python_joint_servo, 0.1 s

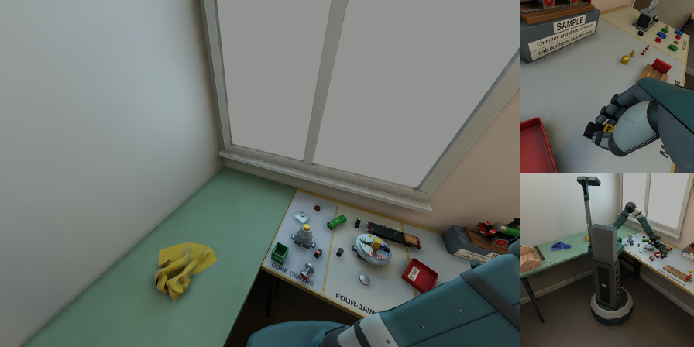R joints 78 25 121 0 39, 204 -507 74, 39 2 -92, -31 -94 -15, 9, tips 15 34 123, 23 58 125, 6 59 125. Torso joints 618. Base. Camera 27 170 744, 80 -2 -61, -3 -100 0
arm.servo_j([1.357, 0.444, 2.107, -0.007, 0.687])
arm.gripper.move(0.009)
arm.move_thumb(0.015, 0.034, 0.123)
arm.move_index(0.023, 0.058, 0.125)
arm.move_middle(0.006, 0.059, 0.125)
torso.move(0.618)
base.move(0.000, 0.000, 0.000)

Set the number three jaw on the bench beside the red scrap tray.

arm.servo_j([1.356, 0.464, 2.115, -0.048, 0.686])
arm.gripper.move(0.000)
arm.move_thumb(0.017, 0.051, 0.118)
arm.move_index(0.021, 0.047, 0.121)
arm.move_middle(0.005, 0.050, 0.121)
